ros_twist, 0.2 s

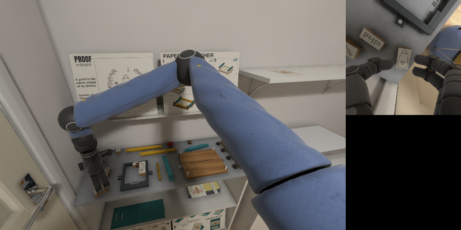R 641 187 57, 1 0 -100, -91 -41 -1, 41, tips 0 -33 158, 15 31 160, -15 31 160. Base. Head -16 28. Camera 144 -26 641, 85 -24 -47, -27 -96 0

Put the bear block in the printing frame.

twist: {linear: {x: -0.009, y: 0.018, z: -0.069}, angular: {x: 0.00, y: 0.01, z: -0.26}}
gripper: {position: 0.041}
thumb: {thumb_x: 0.000, thumb_y: 0.000, thumb_z: 0.000}
index: {index_x: 0.000, index_y: 0.000, index_z: 0.000}
middle: {middle_x: 0.000, middle_y: 0.000, middle_z: 0.000}
cmd_vel: {linear: {x: 0.000, y: 0.000}, angular: {z: 0.00}}
head: {pan: 0.00, tilt: 0.00}
